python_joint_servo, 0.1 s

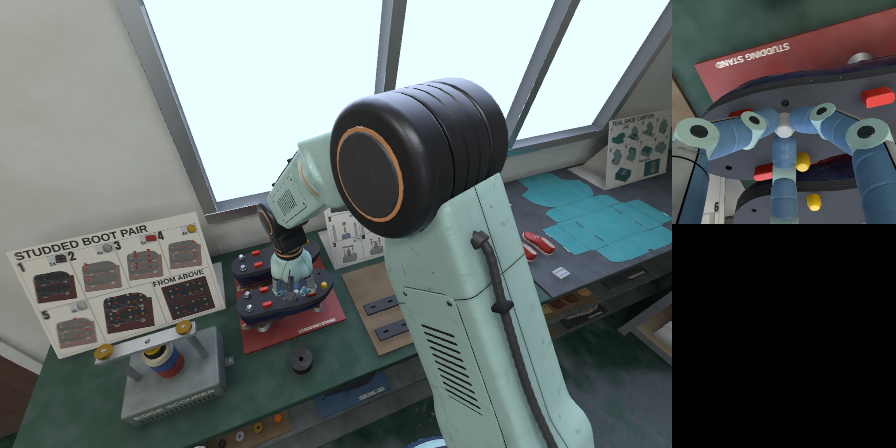R joints -16 27 107 -2 41 -27, 455 134 170, 0 0 -100, 71 71 0, 10, tips 0 -12 146, 12 6 146, -12 7 146. Torso joints 309. Base. Camera 47 181 767, 69 -26 -68, -35 -94 0
arm.servo_j([-0.283, 0.468, 1.863, -0.039, 0.723, -0.477])
arm.gripper.move(0.010)
arm.move_thumb(0.000, -0.012, 0.146)
arm.move_index(0.012, 0.006, 0.146)
arm.move_middle(-0.012, 0.007, 0.146)
torso.move(0.309)
base.move(0.000, 0.000, 0.000)

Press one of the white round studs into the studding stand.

arm.servo_j([-0.281, 0.469, 1.864, -0.035, 0.720, -0.481])
arm.gripper.move(0.000)
arm.move_thumb(0.000, -0.003, 0.141)
arm.move_index(0.000, -0.001, 0.139)
arm.move_middle(0.001, 0.001, 0.139)
